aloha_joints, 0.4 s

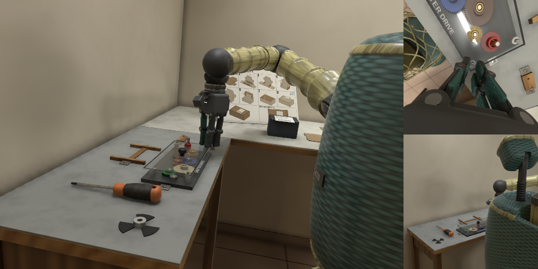R joints 138 73 52 143 -76 -85 -153, 441 -292 51, 0 0 -100, 62 -78 0, 15. Torso joints 450. Base. Camera 405 589 293, 7 -97 -25, -99 -9 9
[2.407, 1.272, 0.904, 2.498, -1.323, -1.483, -2.675, 0.13, 0.450, 0.000, 0.000, 0.000]

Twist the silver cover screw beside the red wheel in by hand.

[2.407, 1.255, 0.899, 2.504, -1.320, -1.471, -2.203, 0.06, 0.450, 0.000, 0.000, 0.000]
